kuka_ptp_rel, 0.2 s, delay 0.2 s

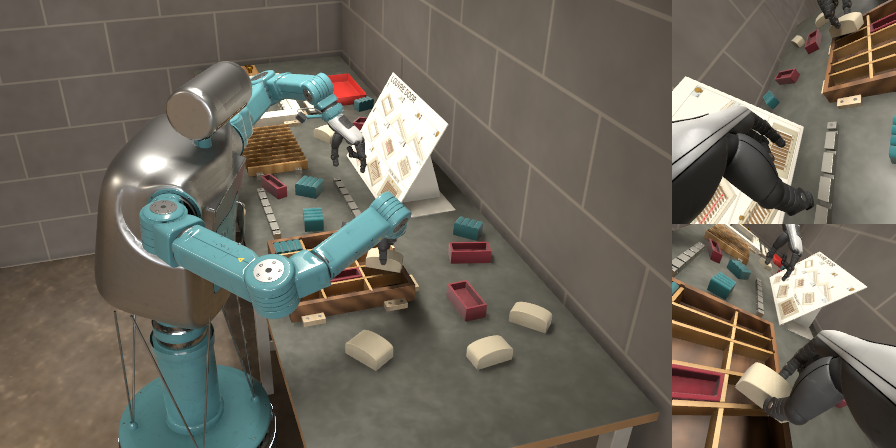R joints 100 36 -74 86 112 -68 -35, 558 -78 93, -6 12 -99, 12 99 11, 16, tips 15 25 124, 16 68 126, 6 45 64. L joints 112 88 -76 137 89 -71 29, 429 296 126, 0 -1 -100, -92 38 0, 45, tips 15 -5 125, 15 -88 126, 6 -44 74. Torso joints 174. Base. Camera 641 -1408 978, -13 85 -52, 99 14 -2

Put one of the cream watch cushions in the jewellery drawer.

R: PTP_REL {A1 0.20, A2 -6.19, A3 -0.66, A4 -4.46, A5 2.89, A6 -2.97, A7 -6.17}
R: GRIP(0.6)
L: PTP_REL {A1 3.72, A2 8.37, A3 -3.52, A4 -1.66, A5 -1.77, A6 -1.27, A7 -1.57}
L: GRIP(45.3)
SET_torso({t1 1.3})
